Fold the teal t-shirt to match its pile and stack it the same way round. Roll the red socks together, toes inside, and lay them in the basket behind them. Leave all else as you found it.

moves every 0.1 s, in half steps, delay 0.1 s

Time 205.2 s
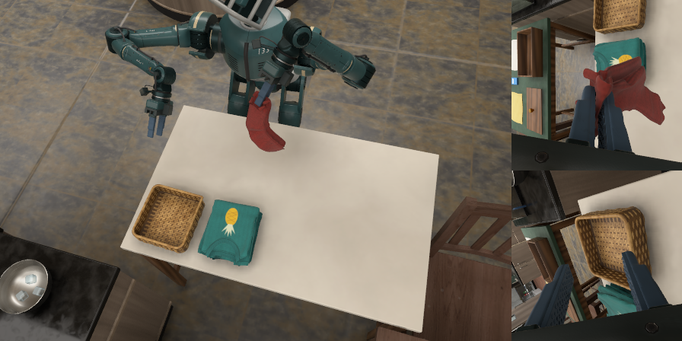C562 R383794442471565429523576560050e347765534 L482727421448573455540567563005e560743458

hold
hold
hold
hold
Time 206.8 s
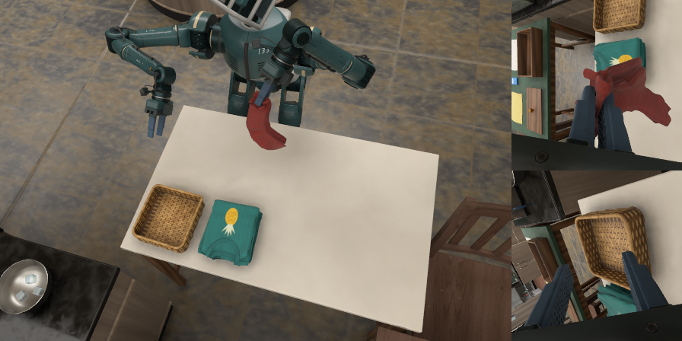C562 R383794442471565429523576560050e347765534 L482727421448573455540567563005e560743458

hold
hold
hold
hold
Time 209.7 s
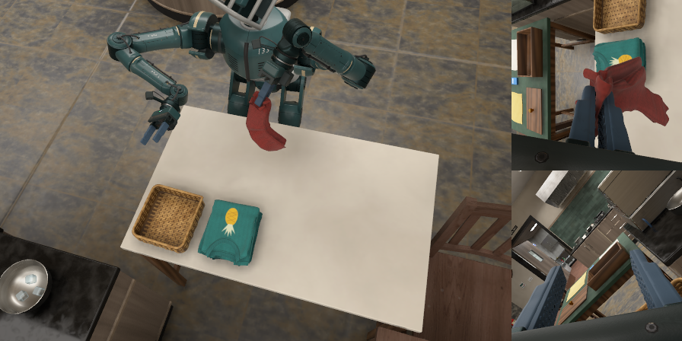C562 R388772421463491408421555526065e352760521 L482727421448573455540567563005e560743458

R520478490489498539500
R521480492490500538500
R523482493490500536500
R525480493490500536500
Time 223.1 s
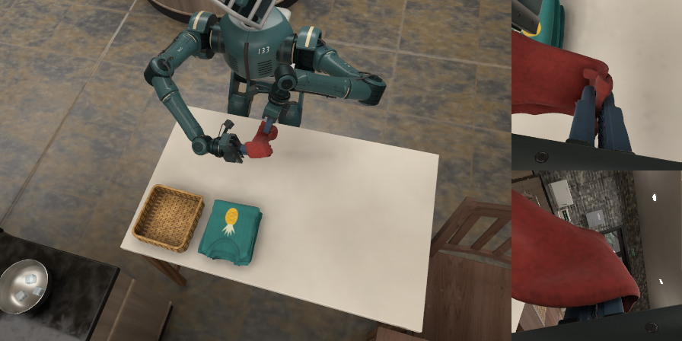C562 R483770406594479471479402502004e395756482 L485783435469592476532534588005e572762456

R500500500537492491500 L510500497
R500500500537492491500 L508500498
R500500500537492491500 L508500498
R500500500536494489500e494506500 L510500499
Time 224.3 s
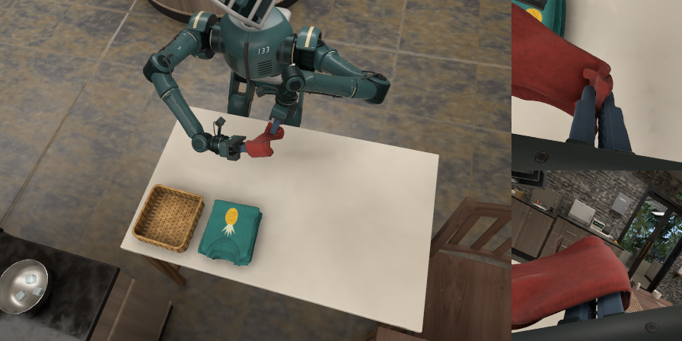C562 R483771408594483471467437430004e395752484 L491783434469592476532534588005e576764458

R502502508537494491500
R500500508535494492500
R502500506535494492500
R502502506537494491500 L500498500
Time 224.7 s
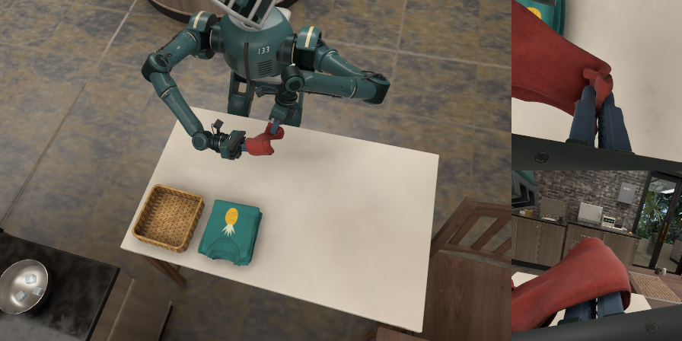C562 R484771410595485471468463413004e393752485 L491783434469592476532534588005e575764458

R502502508536494489500
R502500508536496489500
R502500508537496491500
R502500508537494491500
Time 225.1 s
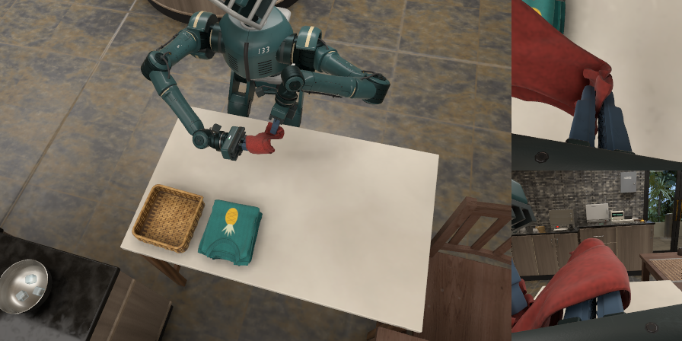C562 R484771411595486471469490405004e393750485 L491783434470592476532534588005e575764458

R502502508535494492500
R502502508535494492500e490504503
R502500508537496491500
R500500508537496491500
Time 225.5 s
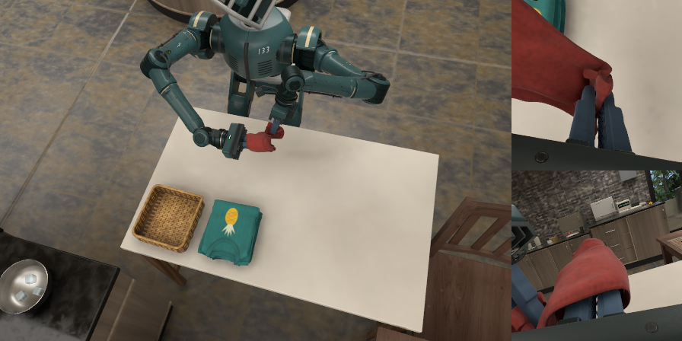C562 R485771413595488471473514405004e393750486 L491783434469592476532534588005e575764458

R502500508537496491500
R502502508537496491500
R502502508535496490500
R501500504521498494500
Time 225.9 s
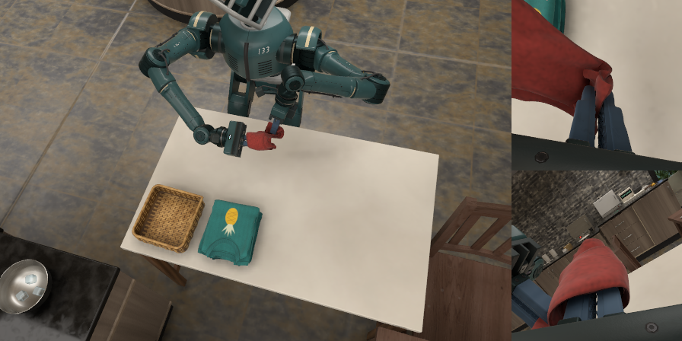C562 R485772414595489471477541412004e392748487 L491783434469592476532534588005e575764458

hold
hold
hold
R501500504515498495500
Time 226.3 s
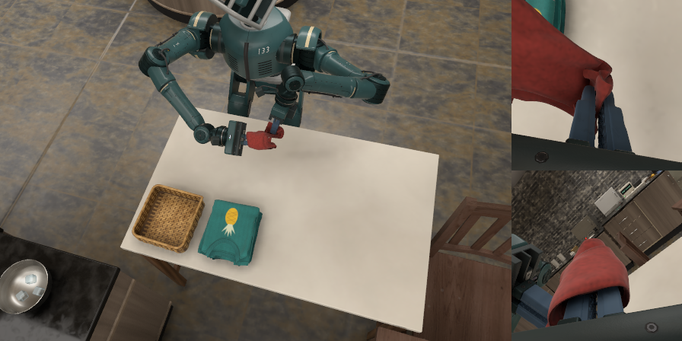C562 R485772415595489471479549416004e392748487 L491783434469592476532534588005e575764458

R502500508529496491500 L502500499
R502500508535496490500
R500498506537496491500e490502503
R500498506537496491500
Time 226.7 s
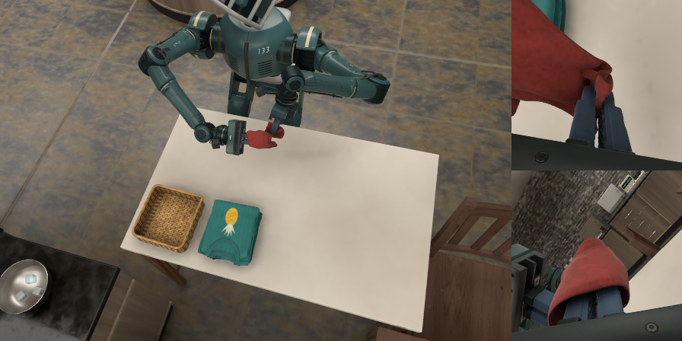C562 R486772416595490471485569429004e392747487 L491783434469592476532534588005e575764458

R502500508535496490500
R504500507535496490500 L502502501
R502500508537496491500
R500498508537496491500 L502500499
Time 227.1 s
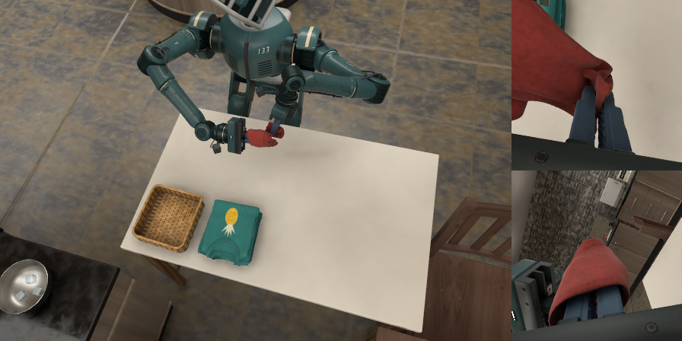C562 R486772418595491471492584446004e391747488 L491783434469592476532534588005e576764458

R502498508535498490500 L502500499
R502500506535498490500 L502502499
R502498506535496490500
R502498508535496490500 L502502499
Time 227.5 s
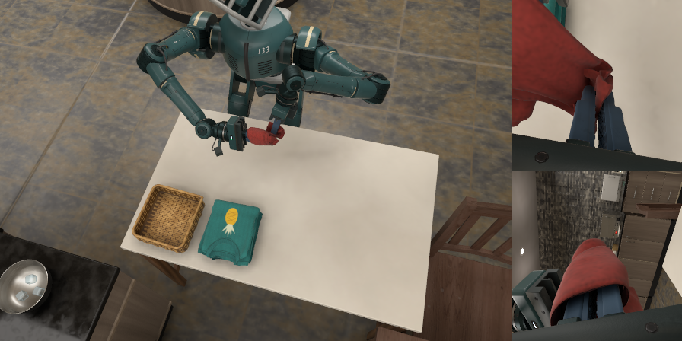C562 R487772419595492471499595469004e391745489 L491783434469592476532534588005e576764458

R502500508536498489500
R500500506537498491500
R500498506533496492500e490504503 L502502499
R501498504521498494500
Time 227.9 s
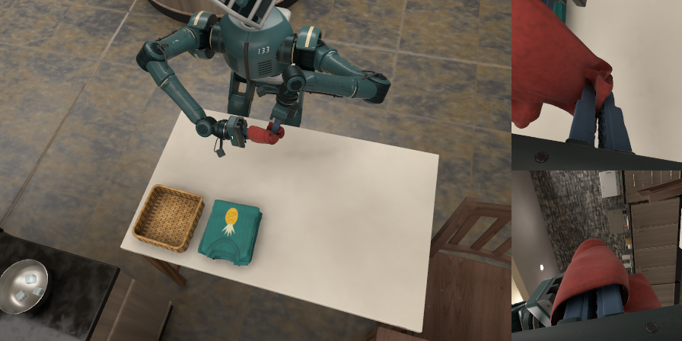C562 R487772421595493471506600495004e391744489 L492783433469592476533534588005e576764458

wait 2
R498498501
hold
R498498501
L502504501500500500525
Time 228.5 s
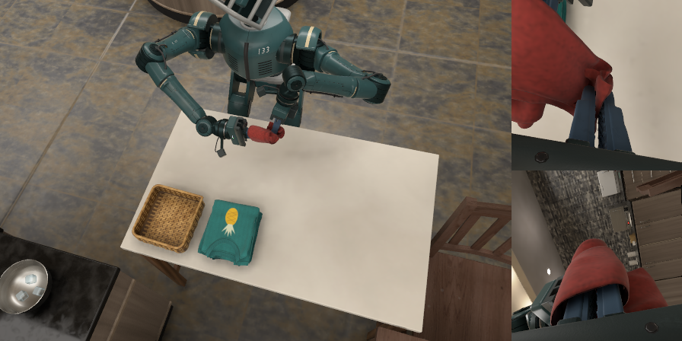C562 R487772421595493471508600501004e390745489 L492783433469592476532534588005e576764458

L503504503
L502504506
L500500506
L502498506
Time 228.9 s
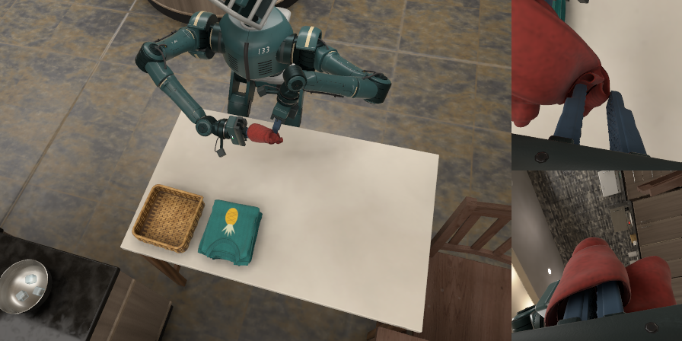C562 R487771421595493471508600501004e390745490 L492783434469592476533534588026e577764459

L502498508
L502496508
L506480507
L509464508e500480506
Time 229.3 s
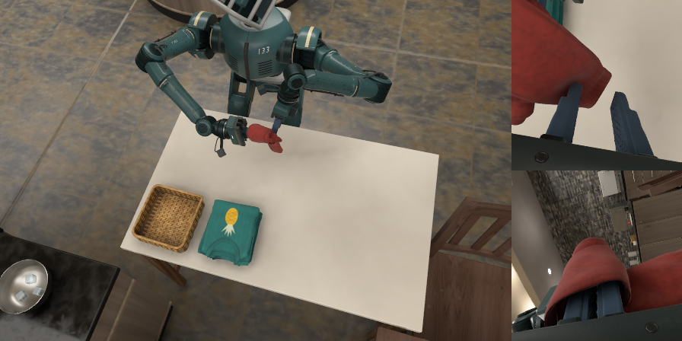C562 R487772421595493471508600501004e390745490 L492783436469592476532534588030e577764459

L509458508
L511458507
L511458507
L511456503504500501500
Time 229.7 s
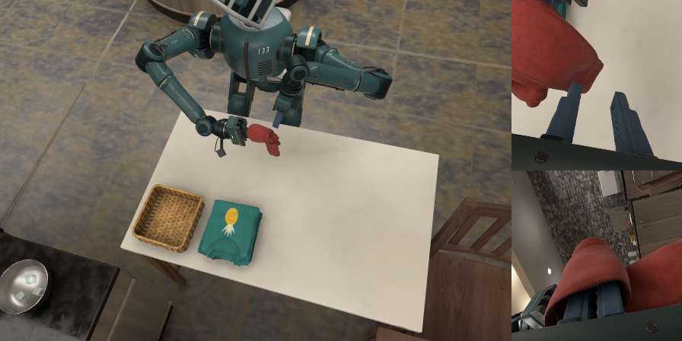C562 R487772421595493471508600501004e390745490 L494775437469592476533534588030e577760460

L513454481514498504500
L518452461523498508500
L519450451528498510500
L516454449526498511500
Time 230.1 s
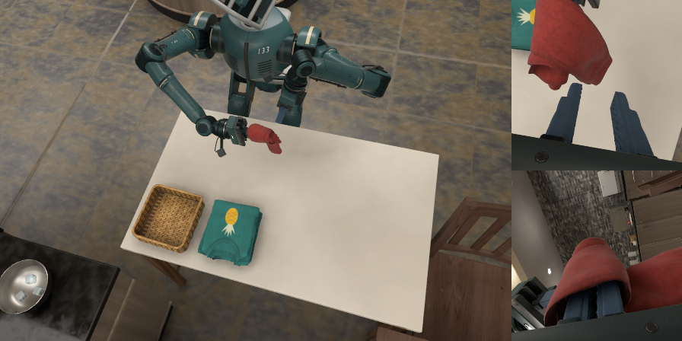C562 R487772421595493471508600501004e390745490 L497765434467593484531527591030e575758459

L507472454524500512500
L501488456522502512500
L500496456520502513500
L499494463518500511500
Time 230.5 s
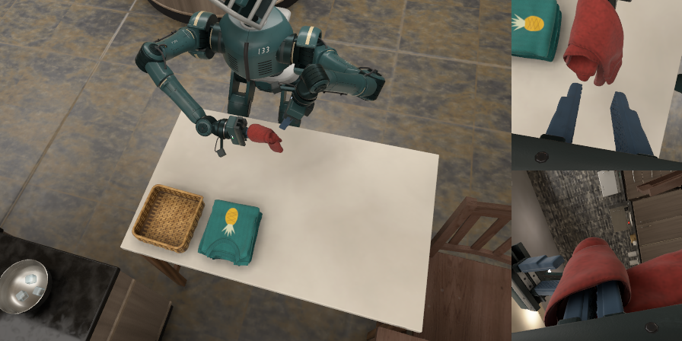C562 R487772421595493471508600501004e390745490 L500758424459591502529511595030e569757456

L500496477511500507500
hold
hold
hold
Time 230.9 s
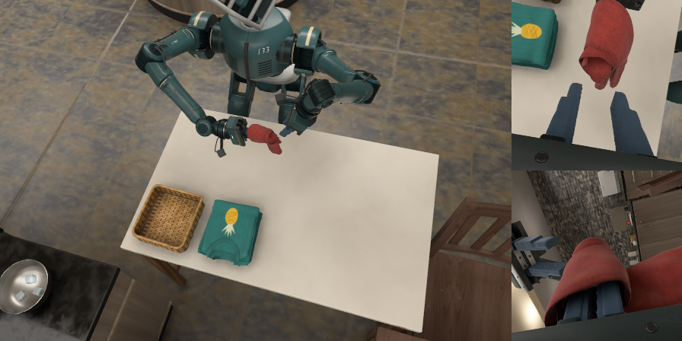C562 R487772421595493471508600501004e390745490 L499757418454588510529505595030e566757454

hold
hold
hold
hold
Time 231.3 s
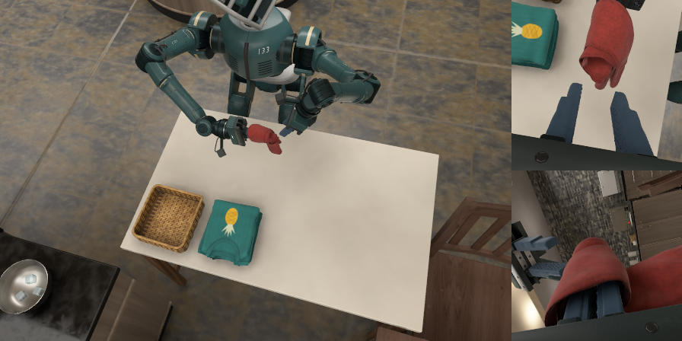C562 R487772421595493471508600501004e390745490 L499757418454588509529505595030e566757454

hold
hold
hold
hold
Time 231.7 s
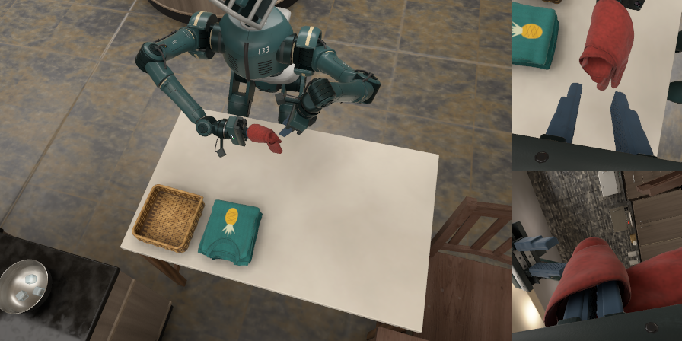C562 R487772421595493471508600501004e390745489 L499757418454588509529505595030e566757454

hold
R504500501514502492500 L503502510500500500540
R511502501526506484500 L505502517499500498540
R513504502532508482500 L506502521499500498537
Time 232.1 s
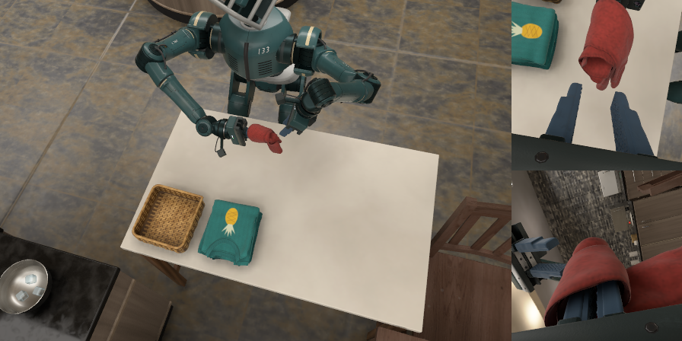C562 R488772421595492470510599505004e390746489 L500757419454588509529505595035e566757454

R511504503532506482500 L504502522
R509504503534504482500 L504502522
R508508506535504483500 L506502521
R509506508535502483500e498506499 L506502521499500498500e514496511
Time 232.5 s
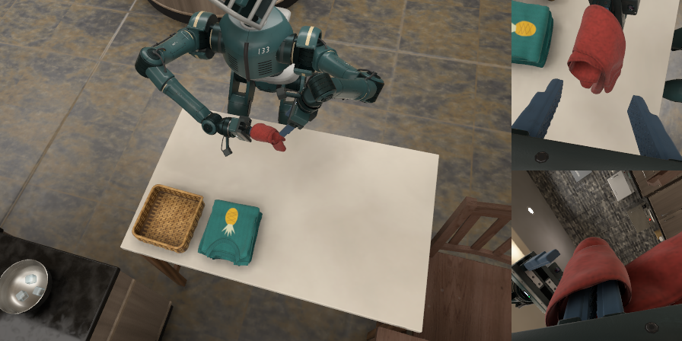C562 R490773422592487463524593527004e388750488 L501758423454589509529505595071e569758455

R509506510535502483500 L506502521
R510506512535500485500 L506500521
R508508512535500485500 L506502519
R506506513535498485500 L506502519499500498500
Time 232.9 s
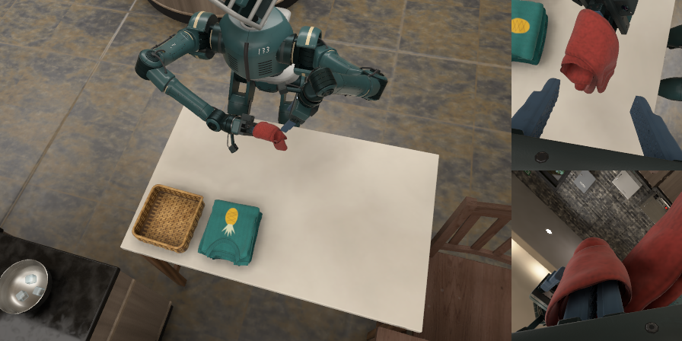C562 R492774424590487458535578552004e386752488 L502758428455589509529505595072e573758458

R507506517535496485500e494502502 L506502521
R506506519536496487500e497496503 L505500524
R507506523536496487500 L506502521
R507504525536494487500 L506502521499500498500
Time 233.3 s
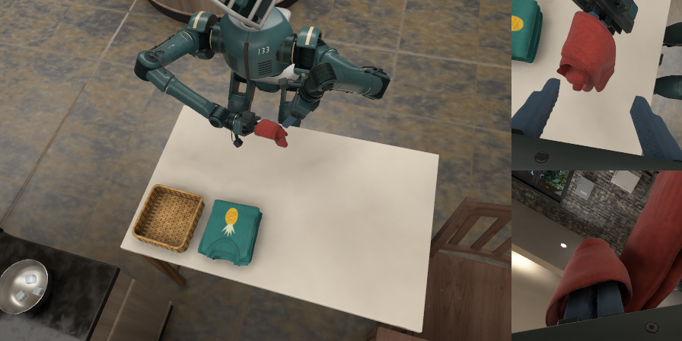C562 R493775427589489457541558570004e385753488 L503758433456589508529506595072e576759460

R505504525536494487500 L506502521
R506504527536492487500e478524502 L504502522
R507502531536490487500e471544500 L506502521
R503500532536490487500e466562500 L506502521501500498500
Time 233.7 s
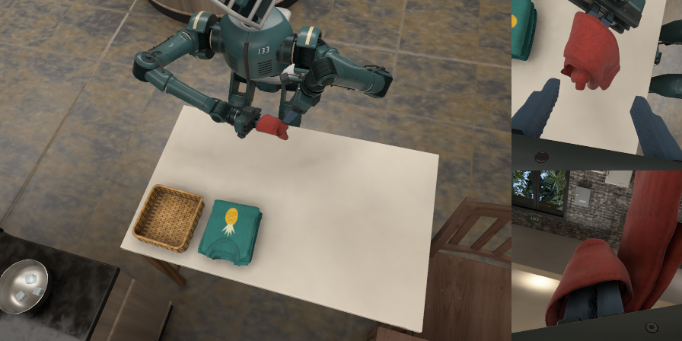C562 R495776432590491458542537583004e383755489 L505759437457590508529506595072e577759461

R503498537534488488500e467568501 L506502521
R503496539534488488500e470574503 L504502520
R502494541534486488500e476584503 L506502519
R500492544532484488500e477582507 L506500521499500498500
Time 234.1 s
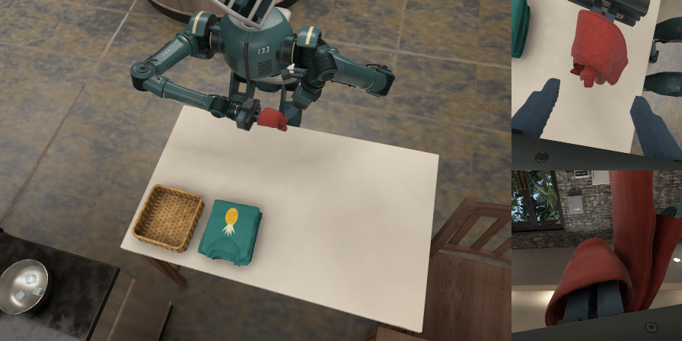C562 R495776440593493463537510592004e376769489 L506759441458590508529505596072e579760462

R498492542530486489500e485572506 L506502519e509500508
R500494527519490492500 L503502512
hold
L501502502
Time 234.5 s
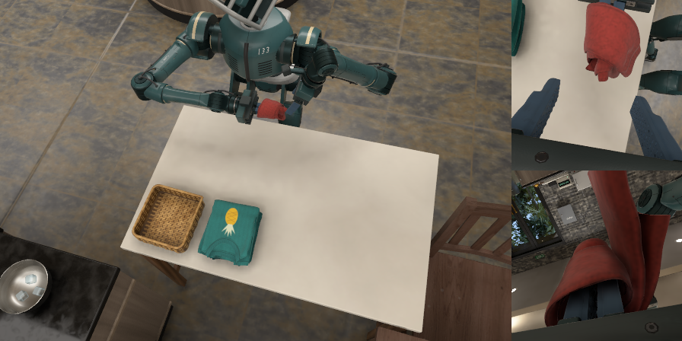C562 R495774448595493471528488595004e373783490 L507760445458591508529505596072e581760464

hold
hold
hold
R500500500
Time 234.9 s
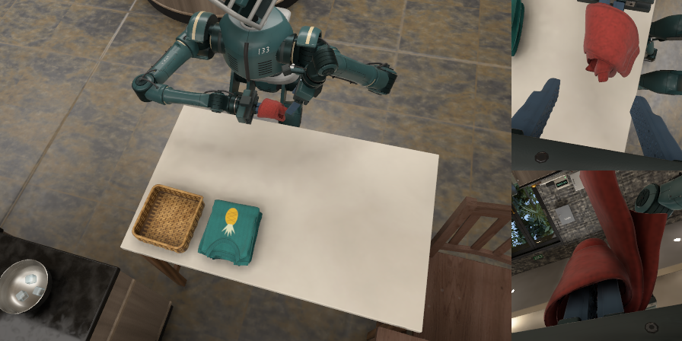C562 R495774448595493471528489595004e373784490 L507760445458591508529505596072e581760464

hold
hold
hold
hold
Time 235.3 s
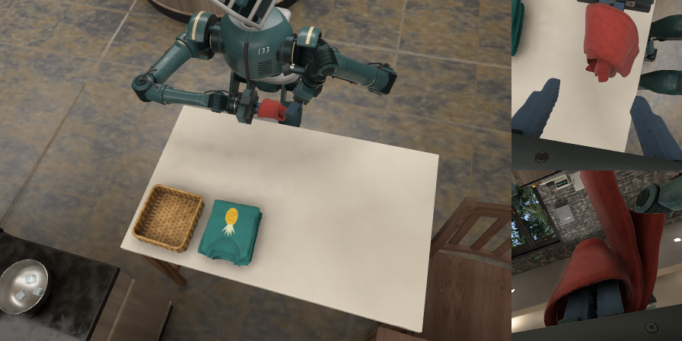C562 R495774448595493471528489595004e373784490 L507760445458591508529505596072e581760464

hold
hold
hold
L498502501500500500516
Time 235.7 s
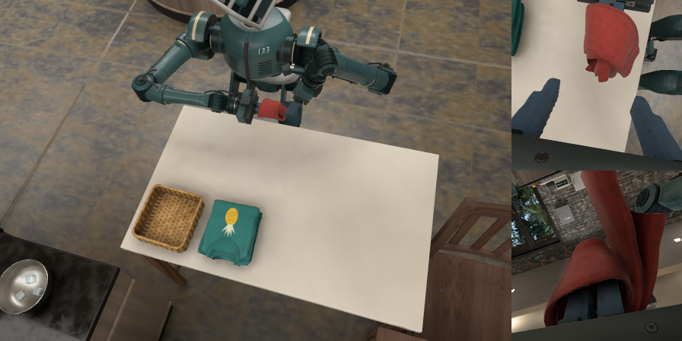C562 R495774448595493471528489595004e373784490 L507760445458591508529505596072e581760464

L486510502502500499500
L476520505504500499500
R500500500502500499500 L471526507504500499500
L469526507504500499500
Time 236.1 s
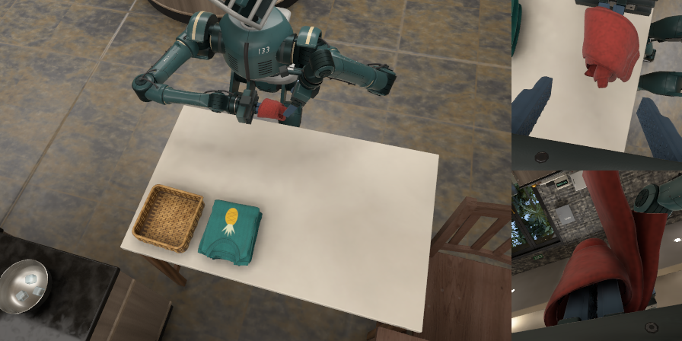C562 R495774448595493471528489595004e373783490 L504762446459591509529504596088e580760463

L469526507504500499500
L471528507504500499500
L475536505
L479542506
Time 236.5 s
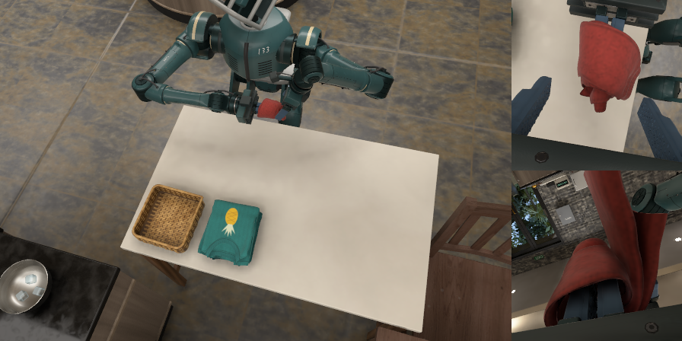C562 R495774448595493471528488595004e373783490 L497768447460591512529500596088e578762460

L481540506
L485534505
L488528503
L490522503
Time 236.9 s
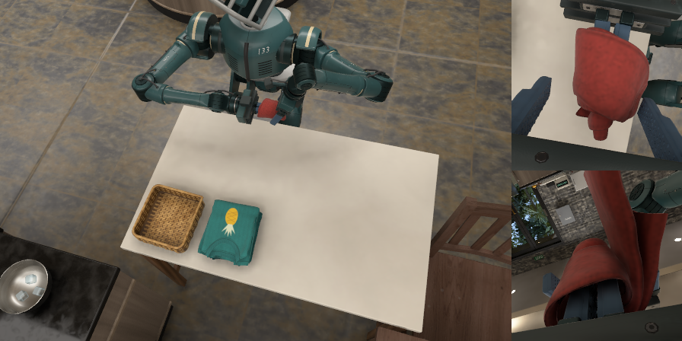C562 R495774448595493471528488595004e373783490 L494776449460591512529500596088e578764460

L492514502
L496508501
hold
hold
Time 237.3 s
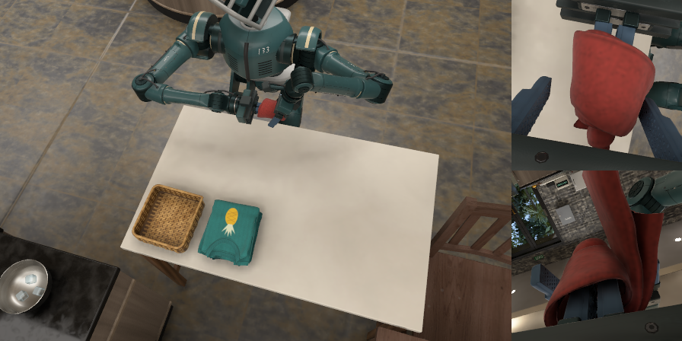C562 R495774448595493471528488595004e373783490 L492779449460591512529500596088e578766459

L500500500
hold
L500500500500500500497
L496500501500500500496
L494500502
L496500501500500500497
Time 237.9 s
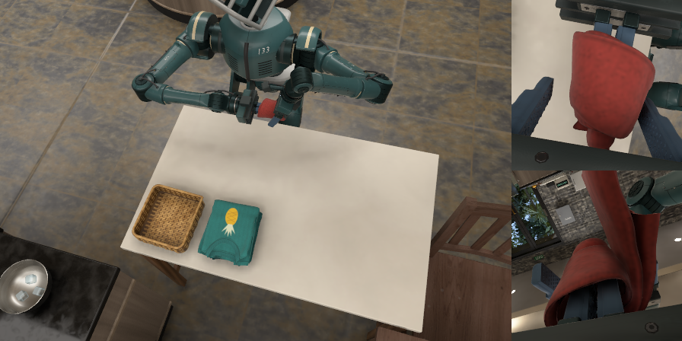C562 R495774448595493471528488595004e373783490 L492779449460591512529500596084e578766459

hold
L500500500500500500497
hold
L500500500500500500497
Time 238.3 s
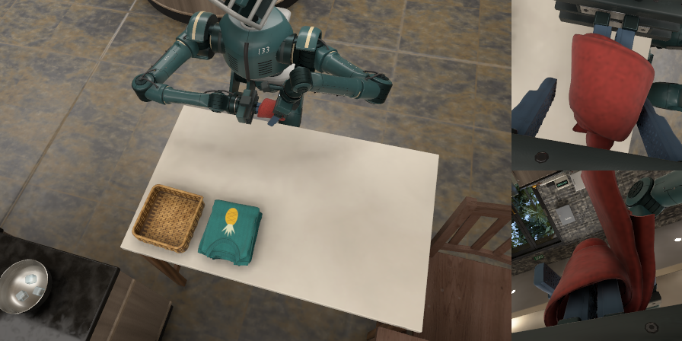C562 R495774448595493471528488595004e373783490 L491779449460591512529500596078e578765459

hold
L500500500500500500497
hold
L500500500500500500497
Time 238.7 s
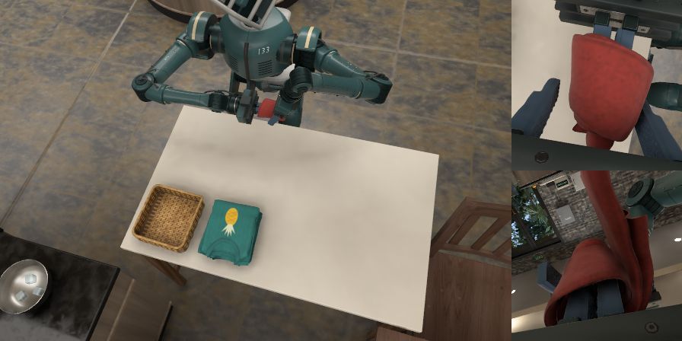C562 R495774448595493471528488595004e373783490 L491779449460591512529500596072e578765459

hold
L500500500500500500497
hold
L500500500500500500497
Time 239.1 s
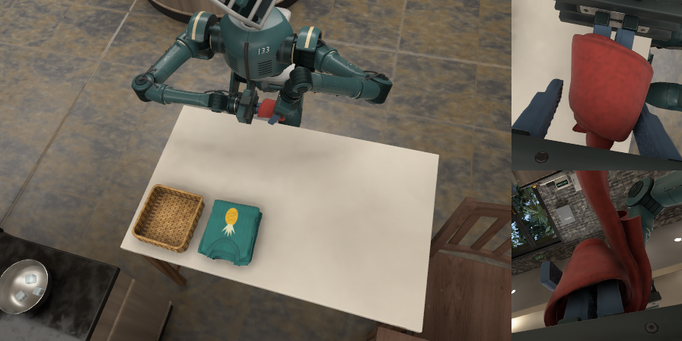C562 R495774448595493471528488595004e373783490 L491779449460591512529500596066e578765459

hold
L500500500500500500497
hold
L500500500500500500497
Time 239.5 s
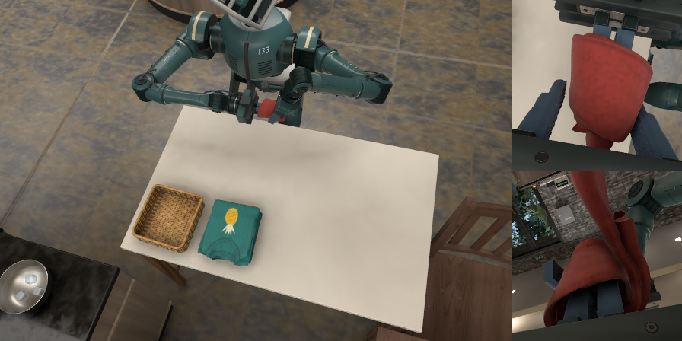C562 R495774448595493471528488595004e373783490 L491779449460591512529500596060e578765459

hold
L500500500500500500497
hold
L500500500500500500497
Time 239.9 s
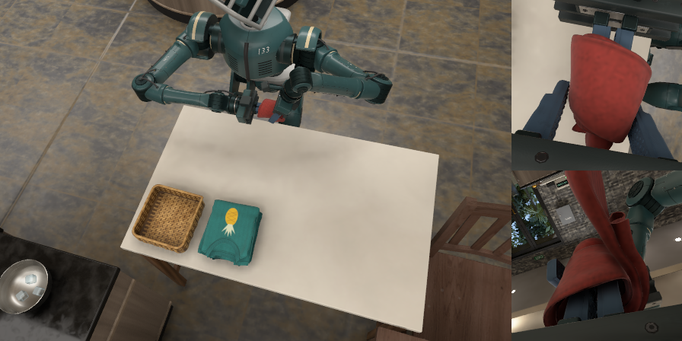C562 R495774448595493471528488595004e373783490 L491779449460591512529500596054e578765459

hold
L499500498500500500497
hold
L499500498500500500497
